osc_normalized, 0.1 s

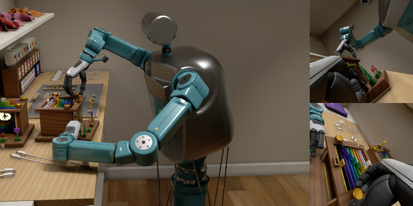R 484 -125 155, 0 -1 -100, 95 31 0, 25, tips 15 27 125, 24 68 125, 6 67 125. L 512 66 28, -24 -73 -64, 20 60 -77, 0, tips 21 -44 81, 17 -51 125, 6 -44 75. Base. Camera 705 1598 638, -30 -91 -30, -95 31 1

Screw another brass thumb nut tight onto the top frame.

[0.000, 0.000, 0.000, 0.002, 0.003, 0.302, 0.46, 0.000, 0.000, 0.000, 0.000, 0.000, 0.000, 0.000, 0.000, 0.000, 0.000, 0.000, 0.000, 0.000, 0.000, 0.000, 1.00, 0.000, 0.000, 0.000, 0.000, 0.000, 0.000, 0.000, 0.000, 0.000, 0.000, 0.000, 0.000]
